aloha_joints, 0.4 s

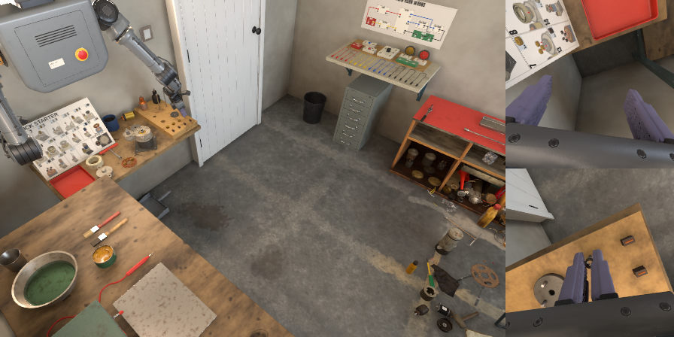R joints -30 24 24 69 -23 -46 -69, 112 -603 69, -7 -25 -96, -96 26 0, 11. L joints -31 6 -5 126 25 -95 42, 250 265 277, 0 0 -100, -87 50 0, 94. Torso joints 728. Base. Camera -1294 384 1266, 44 -54 -72, -76 -65 1
[-0.538, 0.099, -0.089, 2.201, 0.443, -1.665, 0.732, 1.00, -0.518, 0.414, 0.414, 1.197, -0.408, -0.797, -1.209, 0.11, 0.728, 0.000, 0.000, 0.000]

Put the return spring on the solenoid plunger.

[-0.538, 0.099, -0.089, 2.200, 0.443, -1.663, 0.731, 1.00, -0.592, 0.283, 0.405, 1.469, -0.348, -0.998, -1.115, 0.00, 0.729, 0.000, 0.000, 0.000]
